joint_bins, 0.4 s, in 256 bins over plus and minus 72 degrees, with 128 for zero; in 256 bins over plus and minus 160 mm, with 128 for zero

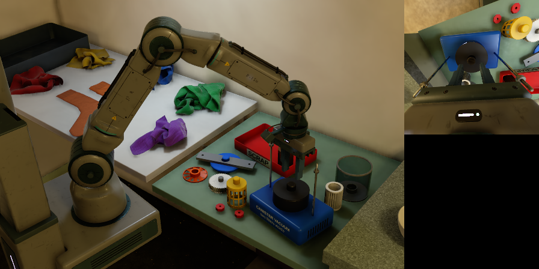R joints 34 29 -8 95 4 56 -39, 466 -349 950, 0 -1 -100, 7 100 -1, 39. Torso joints 470. Base. Camera -426 -1059 1792, 54 65 -54, 75 -66 -5

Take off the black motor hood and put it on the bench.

128 130 128 129 128 124 128 89 128 128 128 128
